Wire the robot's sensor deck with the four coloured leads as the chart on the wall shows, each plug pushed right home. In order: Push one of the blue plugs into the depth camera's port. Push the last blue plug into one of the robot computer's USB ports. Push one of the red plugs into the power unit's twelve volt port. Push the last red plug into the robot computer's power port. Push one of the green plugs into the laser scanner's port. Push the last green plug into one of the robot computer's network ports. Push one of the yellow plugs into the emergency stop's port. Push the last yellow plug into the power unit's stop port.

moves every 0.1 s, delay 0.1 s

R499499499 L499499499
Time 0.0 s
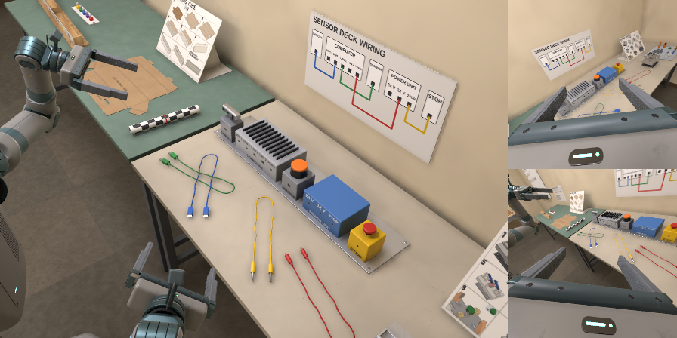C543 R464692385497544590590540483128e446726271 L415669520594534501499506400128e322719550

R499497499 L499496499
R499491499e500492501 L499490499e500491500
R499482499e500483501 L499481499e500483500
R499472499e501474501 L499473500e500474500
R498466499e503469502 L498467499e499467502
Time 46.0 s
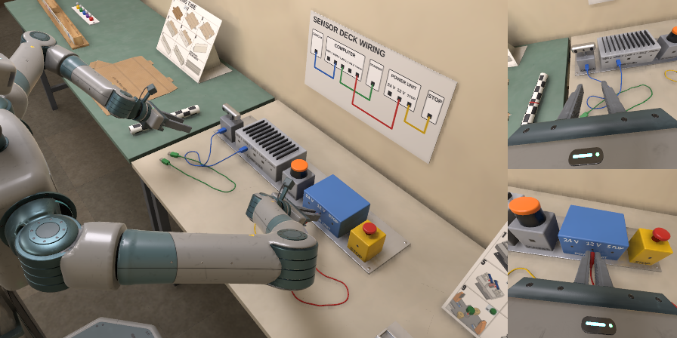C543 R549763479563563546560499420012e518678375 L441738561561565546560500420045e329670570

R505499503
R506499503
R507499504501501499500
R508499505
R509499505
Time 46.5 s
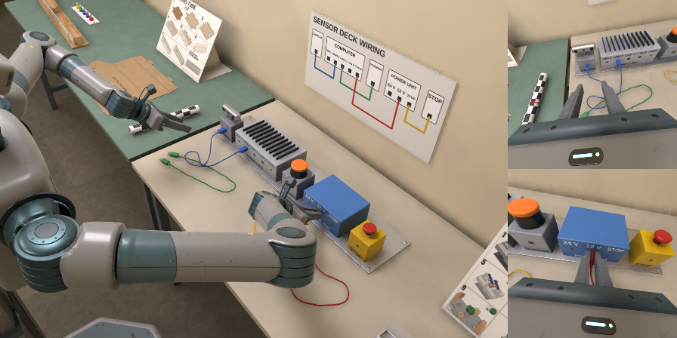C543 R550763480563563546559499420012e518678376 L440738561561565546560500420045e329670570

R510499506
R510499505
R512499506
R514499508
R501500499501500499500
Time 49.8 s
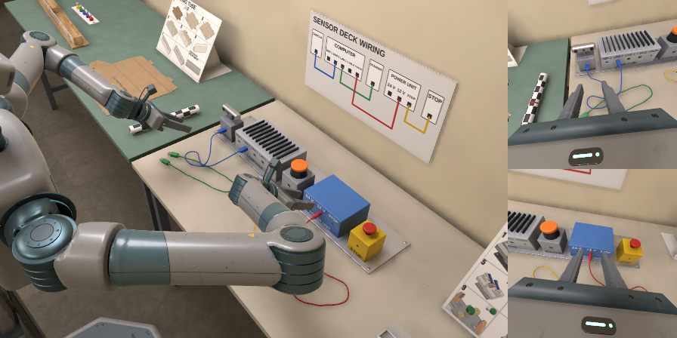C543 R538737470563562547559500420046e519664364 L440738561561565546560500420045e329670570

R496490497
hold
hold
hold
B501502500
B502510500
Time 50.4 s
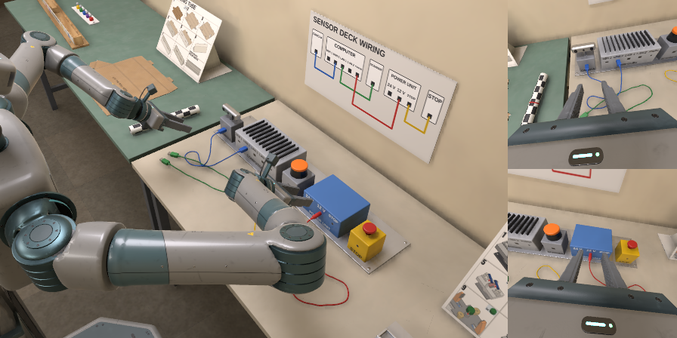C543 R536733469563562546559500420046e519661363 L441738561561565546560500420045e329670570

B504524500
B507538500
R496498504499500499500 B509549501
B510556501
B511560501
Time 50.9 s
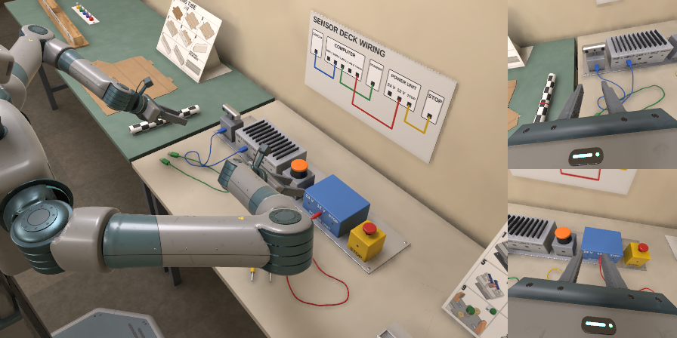C543 R530733483563562547560500420046e513661377 L434738574561565546560501420045e322670583

R500499498 B511561500
B510557500
B509550500
B507540501
B505528501
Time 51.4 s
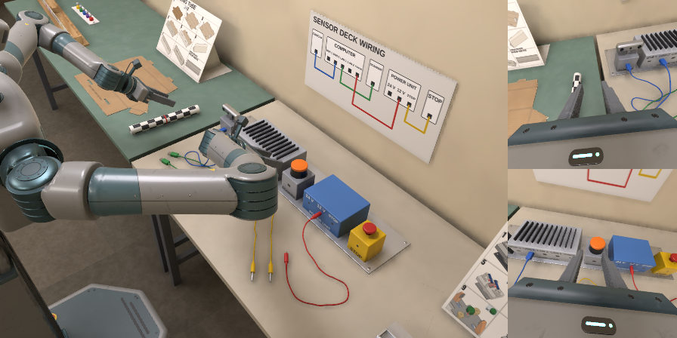C543 R516733512563562546560499420046e499661405 L420738603561565546560500420045e308670611

B503514500
hold
hold
hold
hold
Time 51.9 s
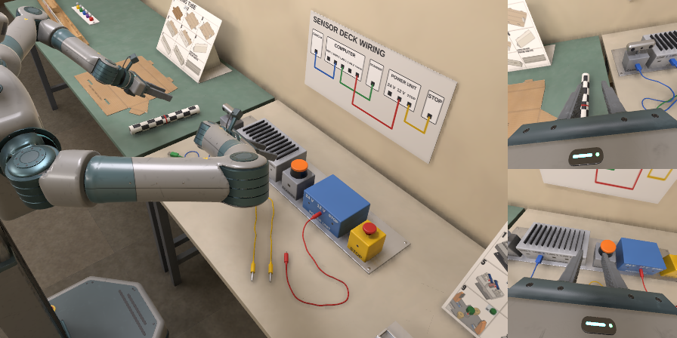C543 R513733518563562546559500420046e496661411 L417738609561565546560500420045e305670618

hold
hold
hold
hold
R500499496502496498500
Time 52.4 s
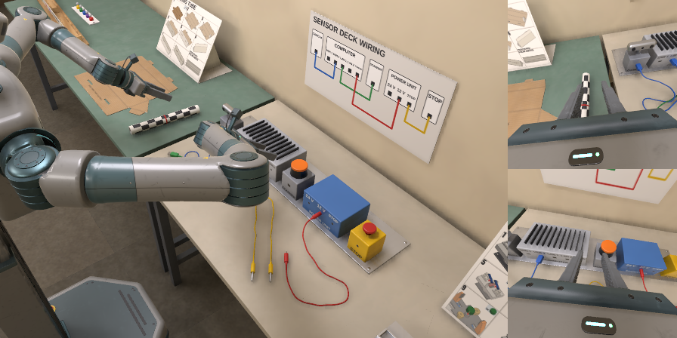C543 R513733519563562546560499420046e496661412 L417738610561565546560500420045e305670618

R500499495504492495500
R501500491506489493500
R502500487507487492500
R503502478508484492500
R504505469509482492500
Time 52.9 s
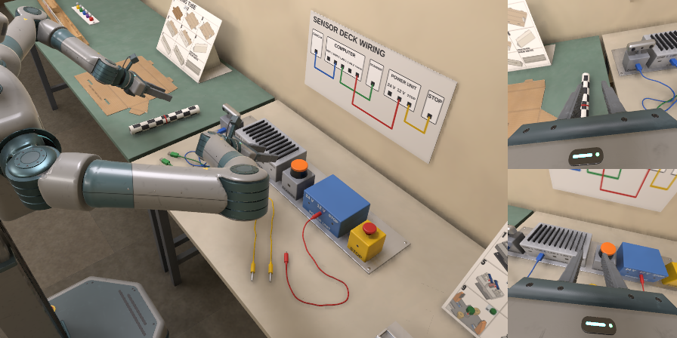C543 R514733516562555556568499426046e495664403 L417738610561565546560500420045e305670618

R505508458509480493500
R506510449507479495500
R506512442505479497500
R506513438502480499500
R506515436500482500500
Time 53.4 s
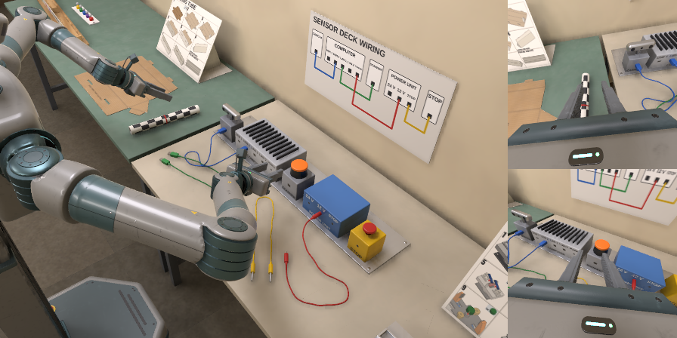C543 R516737500548543577585500447046e486670372 L417738609561565546560500420045e305670618

R507516436497483501500
R507517435495484502500
R507517435494484503500
R507517435492485503500
R507517434491486503500
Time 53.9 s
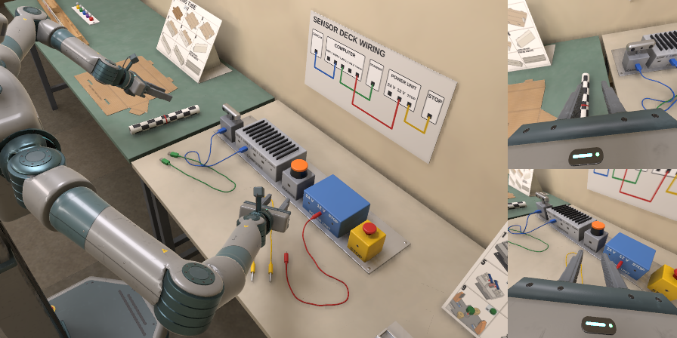C543 R520744473527547584595499470046e472670348 L417738609561565546560500420045e305670618

R508517435491487502500
R508520436490487502500
R507527443490488502500
R507533453490489501500
R504534473493492501500
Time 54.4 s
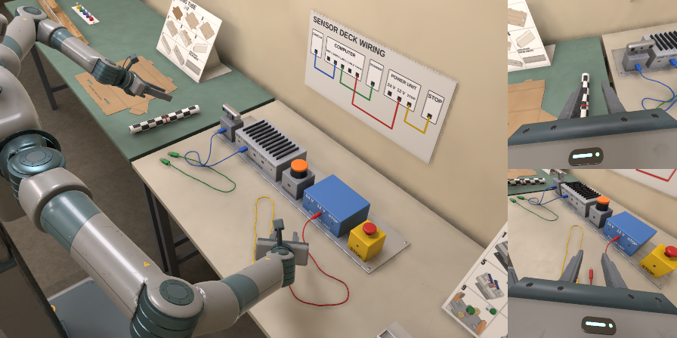C543 R523752447509558581599500488046e465669340 L417738609561565546560500420045e305670618

R502530492495495500500
R500520501
hold
hold
R499499501500500500500
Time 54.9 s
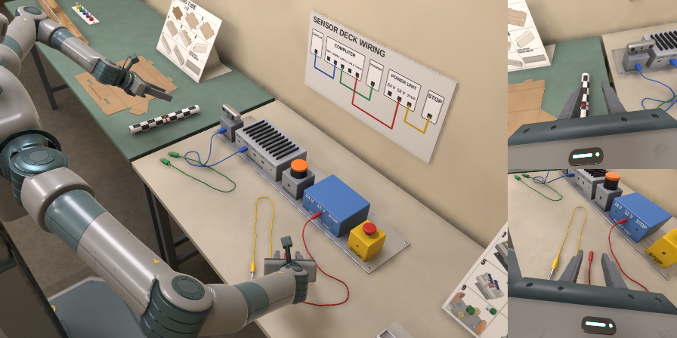C543 R525763441503564577600500496046e468672344 L417738609561565546560501420045e305670618

hold
hold
hold
hold
hold
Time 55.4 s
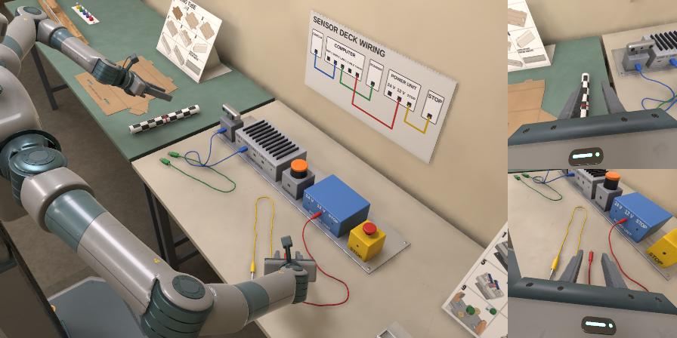C543 R525763441503564577600500496046e469672344 L417738609561565546560501420045e305670618

R499498501
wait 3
R498507506500500500490
R499516512500500500485
R499522516499500500500
R500523516
R499521513
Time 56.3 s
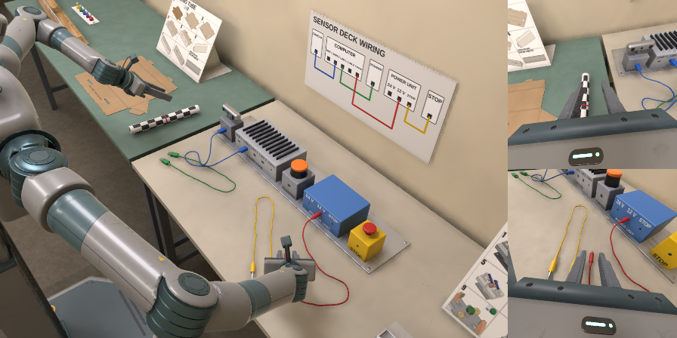C543 R525768444503564577600500496031e471674347 L417738609561565546560501420045e305670618

R499517509
R498511505
R499504502
hold
R499499501500500499470
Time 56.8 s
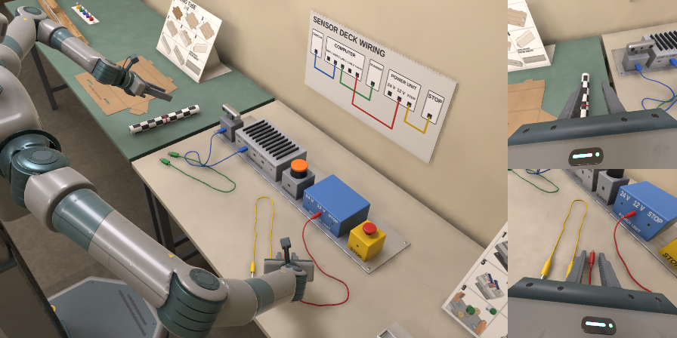C543 R525774448503564577600500496031e474677352 L417738609561565546560501420045e305670618

hold
R499499500
hold
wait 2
R499489500501502500500
R500479500502504500500
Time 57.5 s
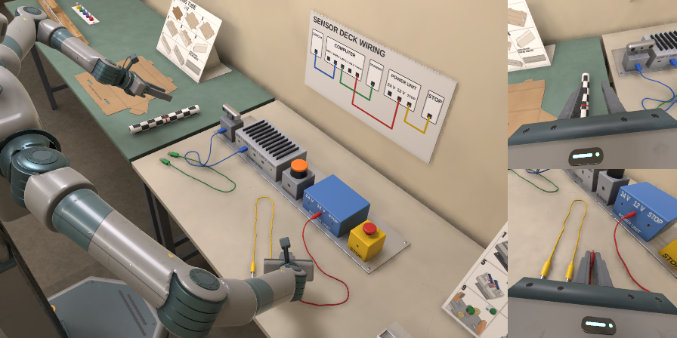C543 R525774448503564577600500496012e474677351 L417738609561565546560500420045e305670618

R501472502504509500500
R501470504506514499500
R499467512507518499500
R495466520507521499500
R489469534506521499500
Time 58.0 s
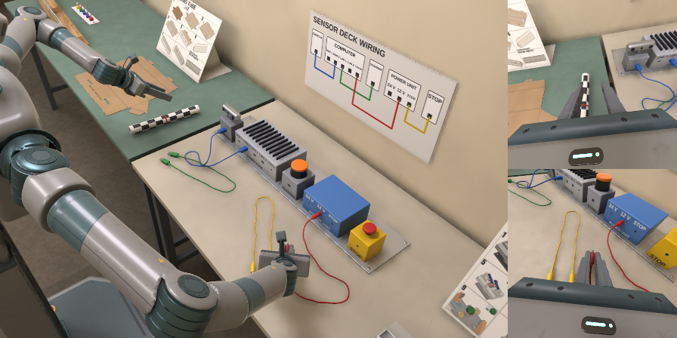C543 R525765450514560579598500482012e469674345 L417738609561565546560500420045e305670618

R484476546505521498500
R480484555503520498500e523496527
R478490558502519499500
R476496557500518500500
R475497557499517501500
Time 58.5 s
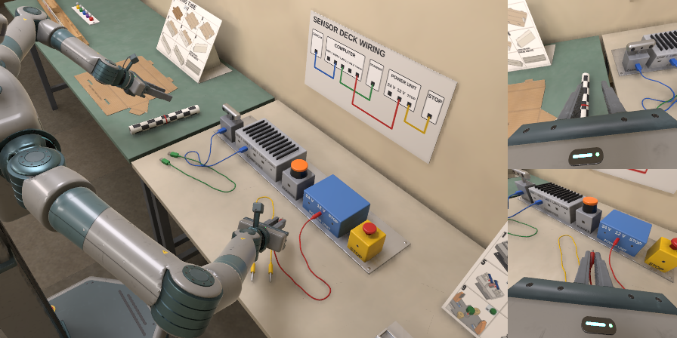C543 R520756468539554575589500454012e474671350 L417738609561565546560501420045e305670618

R475498557497516501500
R475497557497515502500
R475497557496514502500
R474497557497514503500
R474498558496513503500e523509591
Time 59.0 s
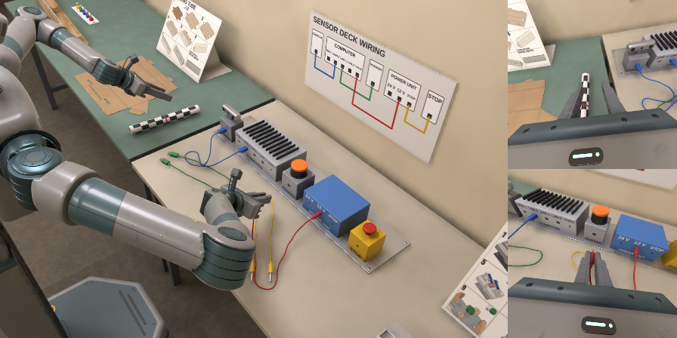C543 R510755492553557562576500435012e488675377 L417738609561565546560501420045e305670618

R476500558497513503500e517508592
R484505557496512503500e510508590
R494511554497511503500
R506516543498509502500
R514517530499505502500
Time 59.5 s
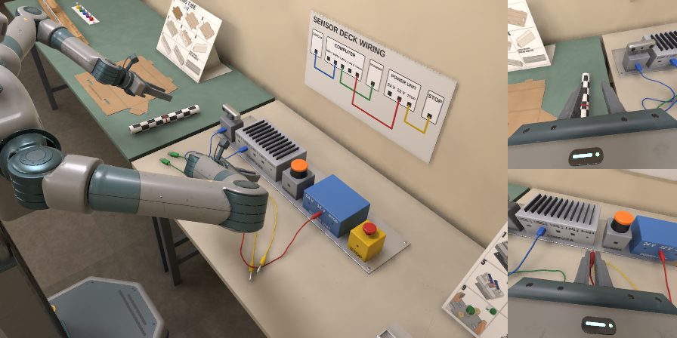C543 R502757516560563549563500423012e495679413 L417738610561565546560500420045e305670618

R517515518
R516511511
R510507506500500500500
hold
hold
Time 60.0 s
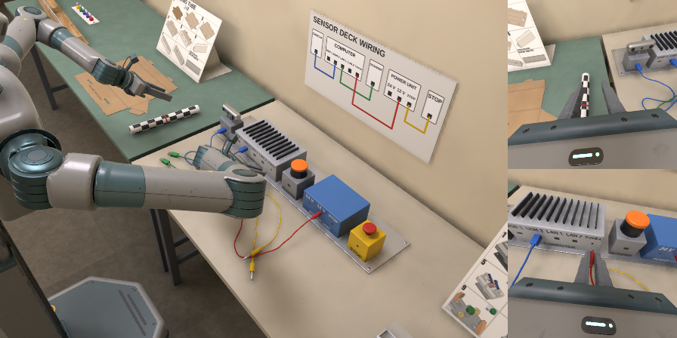C543 R508763526561565545560500420012e494683423 L417738610561565546560500420045e305670618

hold
R499499499
hold
hold
hold
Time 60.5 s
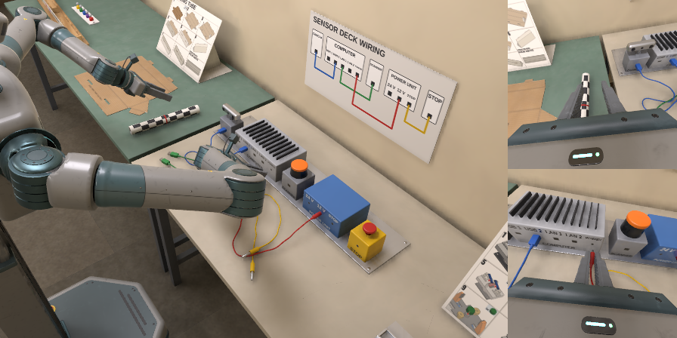C543 R508763526562565545559500420012e494683424 L417738610561565546560500420045e305670618

hold
R500499498
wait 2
R501499500
R502499502
R503499504
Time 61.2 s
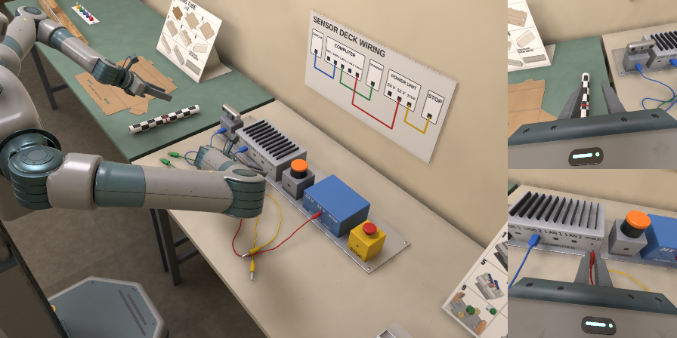C543 R508763526562565545560500420012e494683423 L417738610561565546560500420045e305670618

R504500504
R505500504501500499500
R505499504
R505499504
R505499504
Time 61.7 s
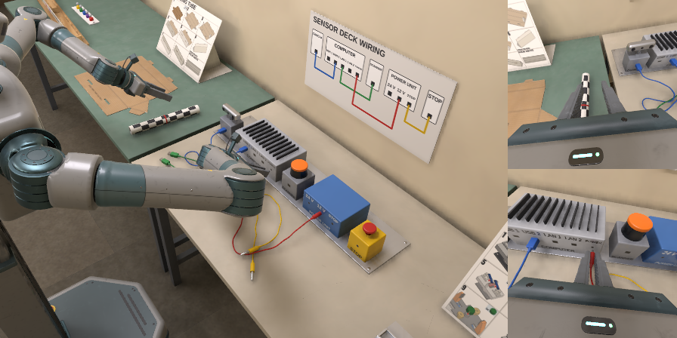C543 R510763528562564546559500420012e494683425 L417738610561565546560500420045e305670618

R505499503
R505499503
R505499503
R506499503
R507499504
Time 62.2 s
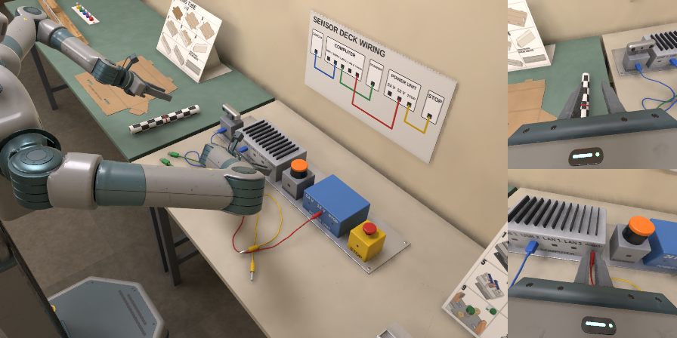C543 R512763530562564546560500420012e493683426 L417738610561565546560500420045e305670618

R508499504
R509499505
R511499505
R510499505
R512499506
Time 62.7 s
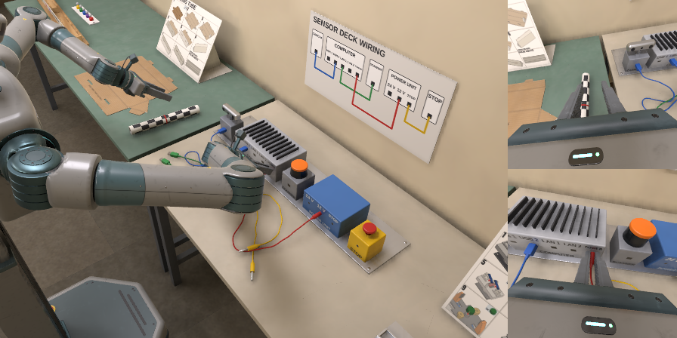C543 R513763531561565545560500420012e493683427 L417738609561565546560500420045e305670618

R514499507
R501500500500500500500
R500500499501500499500
hold
R500499499
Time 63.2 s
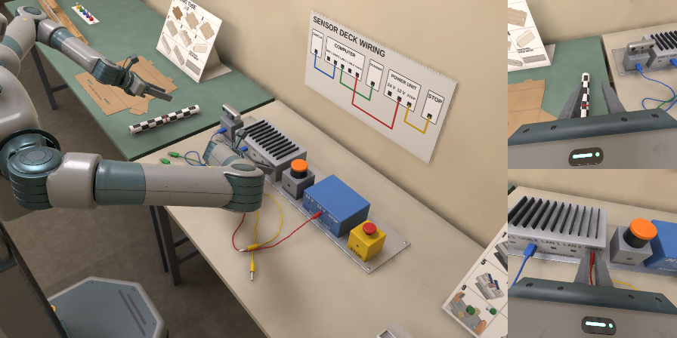C543 R514764531561565545560500420012e493682427 L417738610561565546560500420045e305670618

hold
hold
R500499498501500499500
R499499497
hold
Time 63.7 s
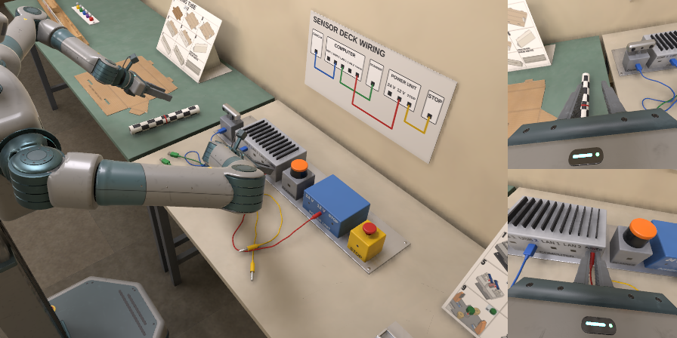C543 R514764531561564546560500420012e494683426 L417738610561565546560500420045e305670618

R498499497500501499500
hold
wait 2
R499499498
hold
hold
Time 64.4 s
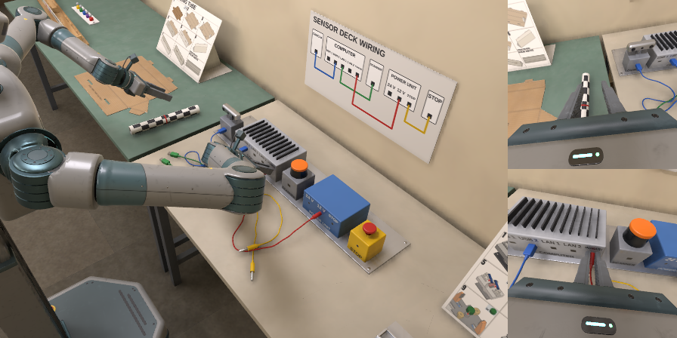C543 R514764531562564546559500420012e493683427 L417738610561565546560500420045e305670618

hold
R499499498500500500524
hold
hold
hold
R500498499
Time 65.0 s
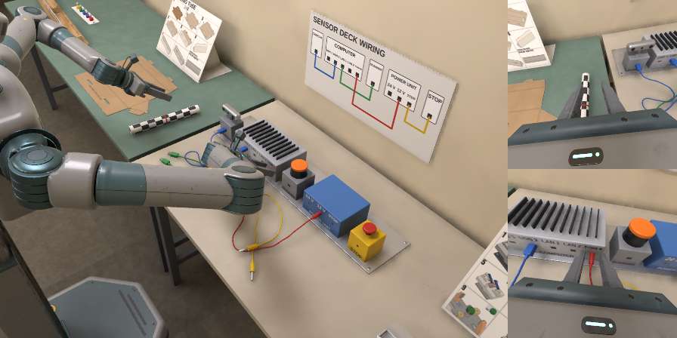C543 R514764531562564546559500419036e493683427 L417738610561565546560500420045e305670618

R495490495
R488480490
R484476489501495499500
R485478492503490497500
R488483496505484495500
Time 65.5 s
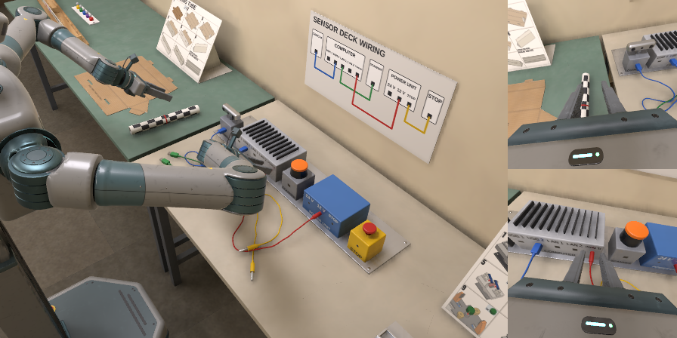C543 R510758529561563547561500421036e494681424 L417738610561565546560500420045e305670618

R489487499506480494504
R487488500506478494500
R485488501506478495500
R481487501507477496500
R478487501507477496500
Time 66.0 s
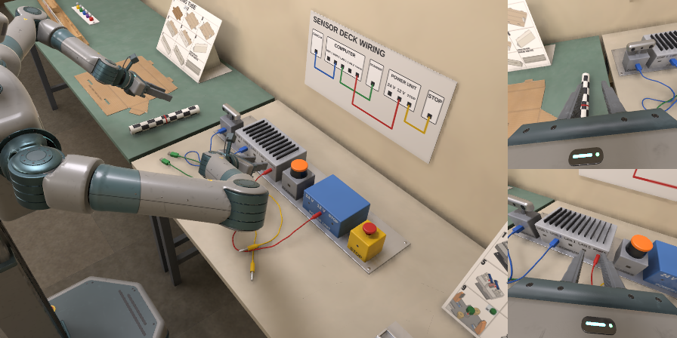C543 R505753529549554568581500441040e495679411 L417738610561565546560500420045e305670618

R474488501507477497500
R470490501506476497500
R467492503505476498500
R464494505505476499500
R461495507504476500500
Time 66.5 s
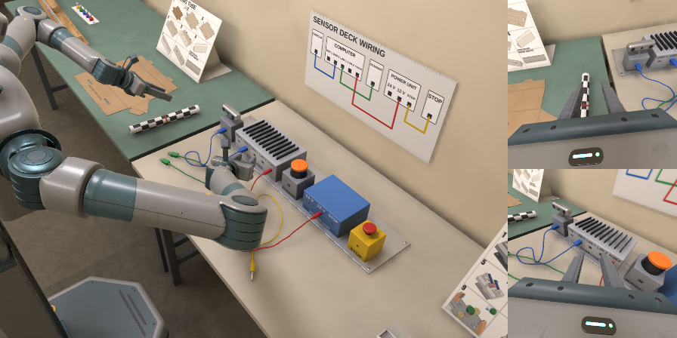C543 R494749530526546585596500471040e493679399 L417738610561565546560500420045e305670618

R459497508503476500505
R457498509501476500500
R456500511500476500503
R454501513499476500500
R453502514498476500500
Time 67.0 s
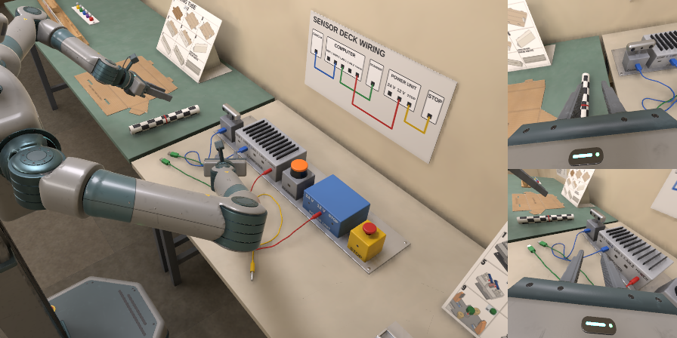C543 R476748534495544590600500505043e493680398 L417738610561565546560500420045e305670618

R452503515497476499500
R452503515496476499500
R450504515495476498500
R450504515495476498505
R449505515494477497500
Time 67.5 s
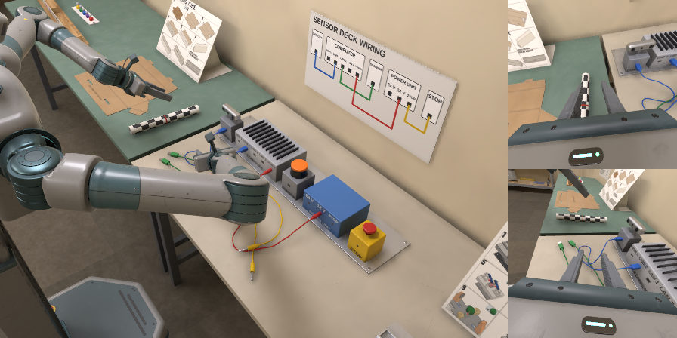C543 R456750540466548581592500539043e495675412 L417738610561565546560500420045e305670618

R448506515493477497500
R448507516493478496497
R448509516493478495500
R451515515494478494500
R454520515494478494500
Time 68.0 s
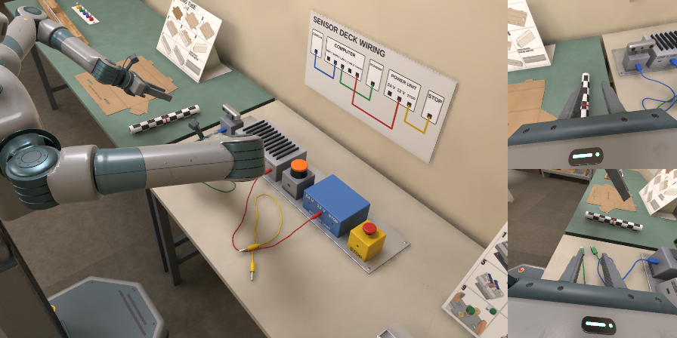C543 R435753548445557561575500566045e494667436 L417738610561565546560500420045e305670618

R464524512495483495500
R474524510497489496500
R486518505
R493510501500497499500
hold
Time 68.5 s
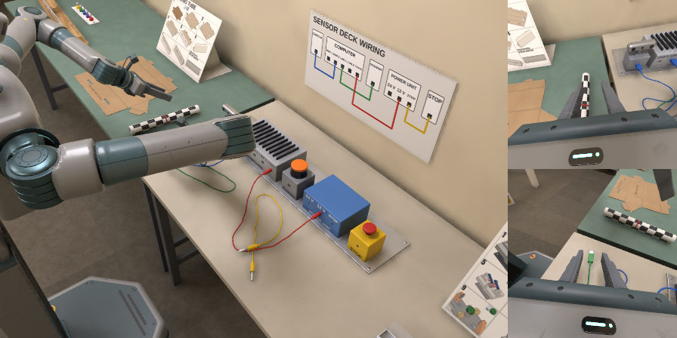C543 R423762552438563547561500580045e488668456 L417738610561565546560500420045e305670618

hold
hold
hold
R496508502500501500491
R493517505500501499488
R490524507
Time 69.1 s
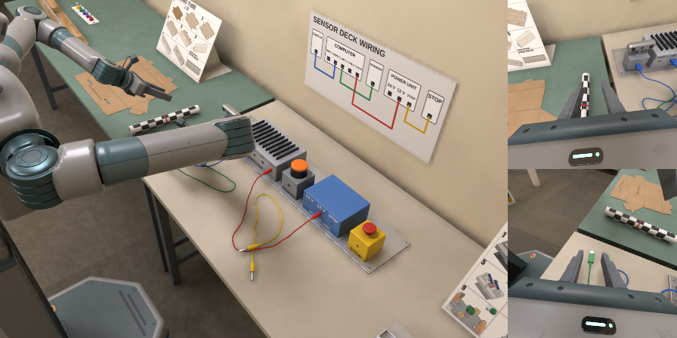C543 R422763553438564546560500580036e487669457 L417738610561565546560500420045e305670618

R490524507
R491522506500500500500
R493517504
R495511502
hold
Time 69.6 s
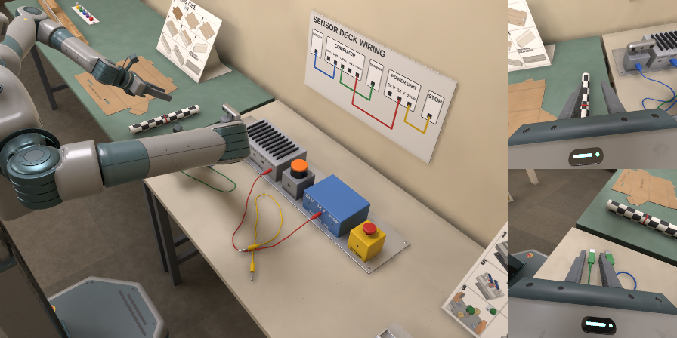C543 R419773556438564546560500580033e484677462 L417738610561565546560500420045e305670618

hold
R500499499500500500467
hold
hold
hold
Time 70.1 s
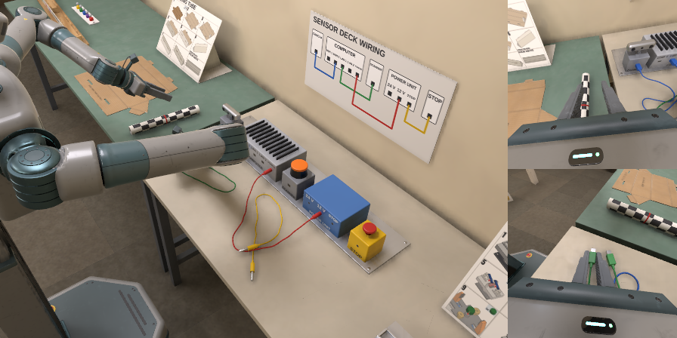C543 R418774556438564546560500580016e484679462 L417738610561565546560500420045e305670618

hold
hold
R500490499500502500500
R501481500501505500500
R502477501502511501500
R502479501502516502500
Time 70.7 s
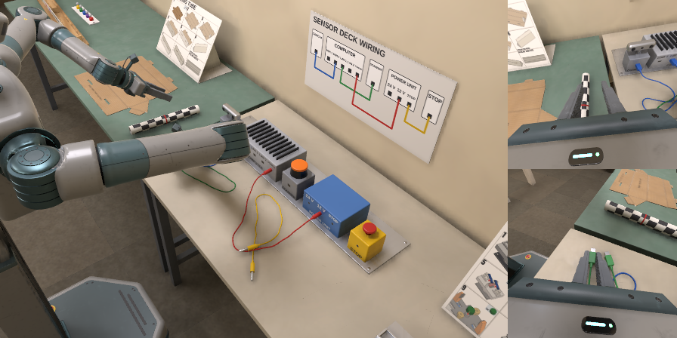C543 R418770556441564550564500577016e485675461 L417738610561565546560500420045e305670618

R504480501503520503500
R507480500504522504500
R512478497504524503500
R516477494504524503500
R522478490504524502500e510496474
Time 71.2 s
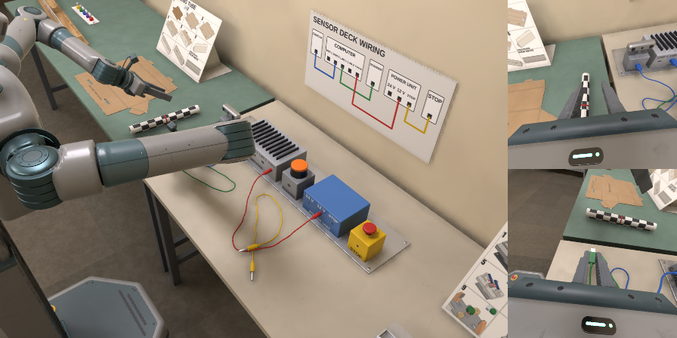C543 R421763557455559567583500556016e488671456 L417738610561565546560500420045e305670618

R527481486504524502500
R534485482503525501500
R538490479503525501500
R542494476502525500500
R545497474502524500500
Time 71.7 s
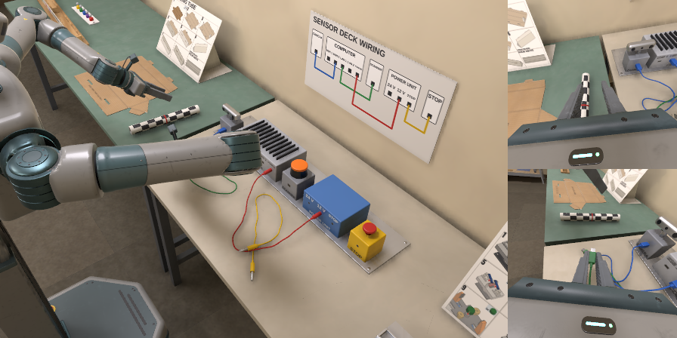C543 R434756551480555581597500524016e492670444 L417738610561565546560500420045e305670618

R548497472501524500500
R550498470501524500500
R553497467500525500500
R554498465499525500500
R557498463499525500500
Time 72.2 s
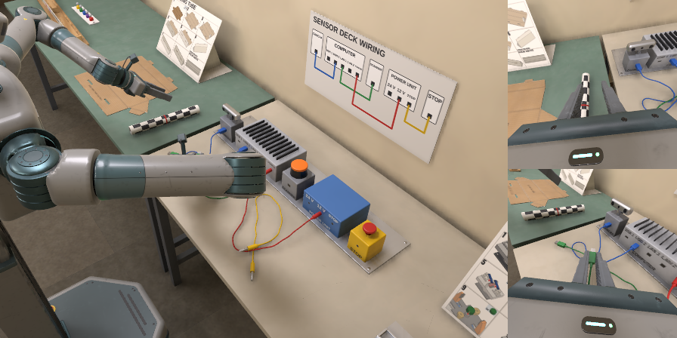C543 R455756539509554584599500489016e495674429 L417738610561565546560500420045e305670618

R559498462498525500500e502503464
R561498460498525501500e500506461
R562498458497525501500e500501463
R563498456497525501500e499498466
R563498456497524501500
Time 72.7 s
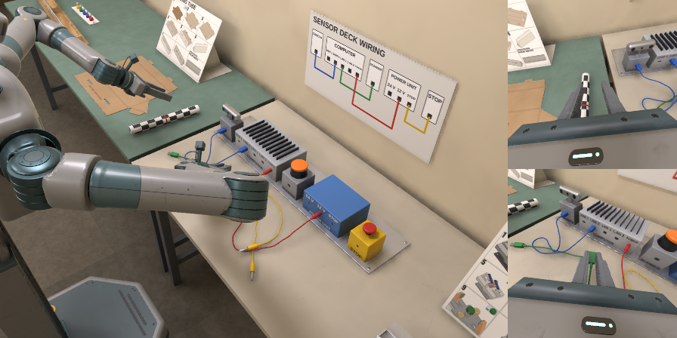C543 R480755523537557573589501455016e495675413 L417738610561565546560500420045e305670618

R564498456497523502500
R564499457497523502500
R565503462497522503500
R563508471497521503500
R554515486497517502500e502497510
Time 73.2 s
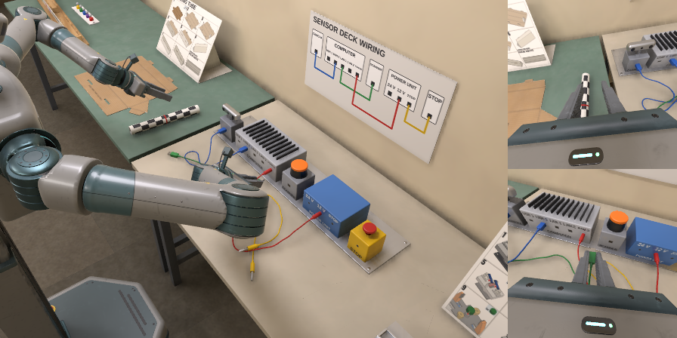C543 R507756506556561555570501428016e495672400 L417738610561565546560500420045e305670618

R542519501498511501500e502504523
R529518510499506500500e502507525
R520513511e501508519
R511507507500501500500
hold
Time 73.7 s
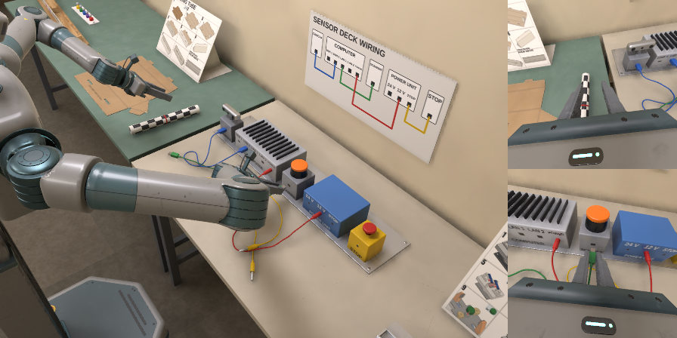C543 R523763507562564546559500420016e495673406 L417738610561565546560500420045e305670618

hold
hold
hold
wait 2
R500500500
R502501501
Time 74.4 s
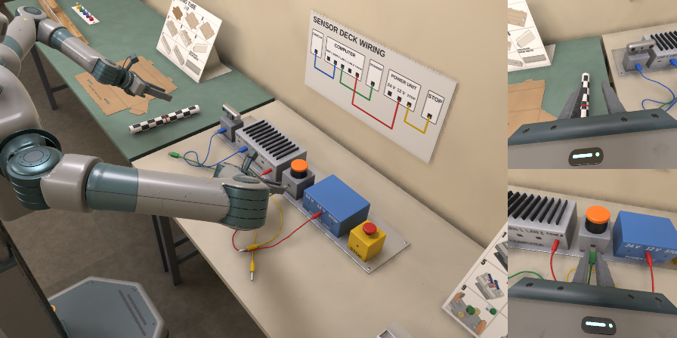C543 R523763508562564546560500420016e495673407 L417738610561565546560500420045e305670618

R504501503499500500500
R505501504
R505500504
R505500503
R505499503
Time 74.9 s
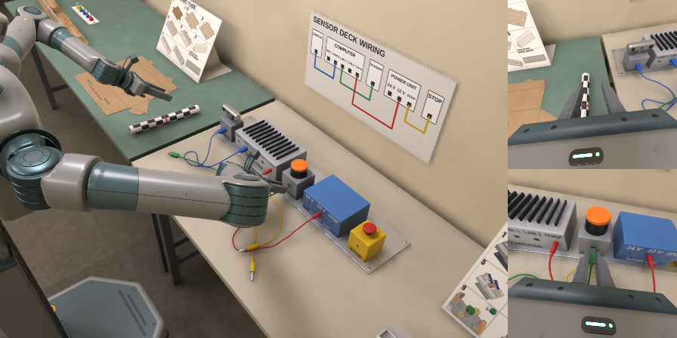C543 R525764509562564546560500420016e495673408 L417738610561565546560500420045e305670618

R505499504
R505499504
R506499504
R507499504
R507499504
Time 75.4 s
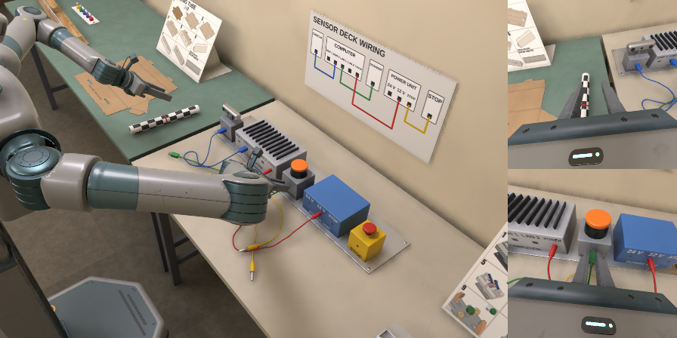C543 R527764511562564546560500420016e495673410 L417738610561565546560500420045e305670618

R508499505
R509499506
R509499506
R510499506
R512500508
